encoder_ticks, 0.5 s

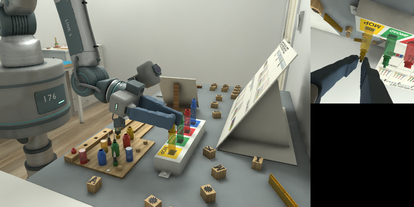R joints 18 57 107 -21 -58 7, 750 -159 123, 96 0 -28, 0 100 1, 11. Torso joints 251. Base. Camera 915 -613 336, -40 85 -34, 91 42 -2
2257,2698,3261,1811,1385,2124,11,251,0,0,2048

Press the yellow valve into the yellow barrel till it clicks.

2256,2699,3259,1811,1389,2126,7,250,0,0,2048
